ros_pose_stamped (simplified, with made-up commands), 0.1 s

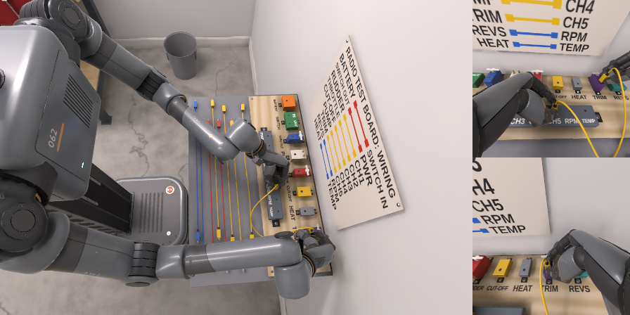R 685 -227 65, 5 62 -78, 96 -26 -14, 0, tips 13 36 123, 24 55 124, 6 45 63, -14 43 56. L 602 -68 49, 5 -61 -79, -95 -27 15, 0, tips 15 -35 123, 24 -55 124, 6 -45 63, -14 -43 57. Base. Camera 418 -299 850, 7 38 -92, 100 -7 5
right_pose: {position: {x: 0.6849, y: -0.2274, z: 0.0651}, orientation: {x: -0.764, y: -0.555, z: -0.216, w: 0.249}}
right_gripper: {position: 0.0000}
right_thumb: {thumb_x: 0.0127, thumb_y: 0.0361, thumb_z: 0.1230}
right_index: {index_x: 0.0242, index_y: 0.0550, index_z: 0.1237}
right_middle: {middle_x: 0.0056, middle_y: 0.0451, middle_z: 0.0632}
right_ring: {ring_x: -0.0136, ring_y: 0.0429, ring_z: 0.0561}
left_pose: {position: {x: 0.6019, y: -0.0678, z: 0.0488}, orientation: {x: 0.769, y: -0.550, z: 0.210, w: 0.249}}
left_gripper: {position: 0.0000}
left_thumb: {thumb_x: 0.0152, thumb_y: -0.0351, thumb_z: 0.1228}
left_index: {index_x: 0.0242, index_y: -0.0552, index_z: 0.1242}
left_middle: {middle_x: 0.0056, middle_y: -0.0447, middle_z: 0.0635}
left_ring: {ring_x: -0.0136, ring_y: -0.0431, ring_z: 0.0566}
base: {forward: 0.0000, left: 0.0000, turn_left: 0.000}

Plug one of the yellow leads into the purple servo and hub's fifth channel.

right_pose: {position: {x: 0.6871, y: -0.2275, z: 0.0579}, orientation: {x: -0.765, y: -0.554, z: -0.214, w: 0.250}}
right_thumb: {thumb_x: 0.0215, thumb_y: 0.0612, thumb_z: 0.1129}
right_index: {index_x: 0.0223, index_y: 0.0329, index_z: 0.1128}
right_middle: {middle_x: 0.0056, middle_y: 0.0452, middle_z: 0.0631}
right_ring: {ring_x: -0.0134, ring_y: 0.0425, ring_z: 0.0564}
left_pose: {position: {x: 0.6039, y: -0.0678, z: 0.0396}, orientation: {x: 0.772, y: -0.549, z: 0.204, w: 0.248}}
left_thumb: {thumb_x: 0.0202, thumb_y: -0.0593, thumb_z: 0.1130}
left_index: {index_x: 0.0224, index_y: -0.0342, index_z: 0.1136}
left_middle: {middle_x: 0.0056, middle_y: -0.0448, middle_z: 0.0635}
left_ring: {ring_x: -0.0136, ring_y: -0.0431, ring_z: 0.0567}
base: {forward: 0.0000, left: 0.0000, turn_left: -0.001}
